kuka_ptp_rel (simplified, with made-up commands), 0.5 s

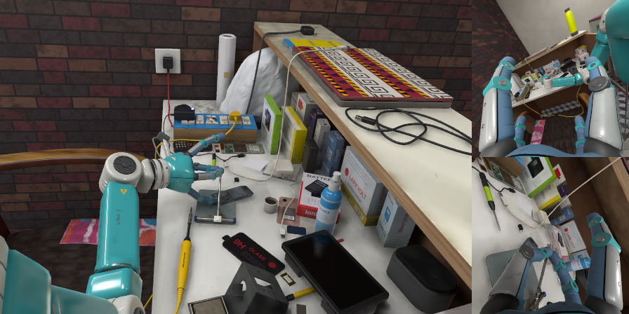R joints 27 15 4 86 -58 -76 142, 559 -532 82, 38 -90 -21, -87 -43 24, 0, tips 0 -5 120, 74 0 122, 0 5 122, -72 0 123. L joints 37 45 -15 137 -82 46 -85, 339 61 326, 8 -99 -7, -95 -10 31, 126, tips 0 73 123, 73 0 123, 0 -73 123, -73 0 123. Torso joints 362. Camera -131 -443 528, 85 -16 -51, -14 -99 7

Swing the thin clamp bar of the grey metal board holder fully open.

R: PTP_REL {A1 0.90, A2 0.28, A3 0.31, A4 -0.61, A5 2.49, A6 -0.94, A7 -5.71}
R: SET_thumb({thumb_x 0.0, thumb_y 0.8, thumb_z 0.1})
R: SET_ring({ring_x -1.0, ring_y 0.0, ring_z -0.1})
